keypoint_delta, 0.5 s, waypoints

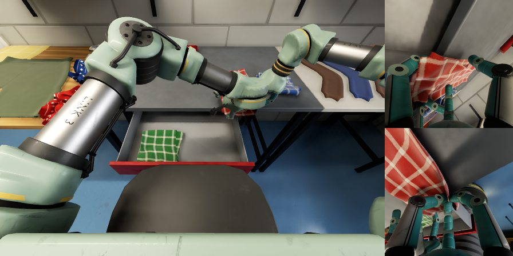R 256 403 440, -21 98 2, 35 9 -93, 2, tips 0 -10 143, 9 4 142, -7 2 142. L 151 408 461, 1 73 68, -86 -34 37, 84, tips 0 51 146, 43 -25 146, -43 -25 147. Base. Head 0 52. Camera 1203, 0 79 62, 100 0 0

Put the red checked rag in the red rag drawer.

R499500500496498512506501486t500519488i474486479m525487480 L500490495518508490477493509t500485499i485509498m516510498 B500500500
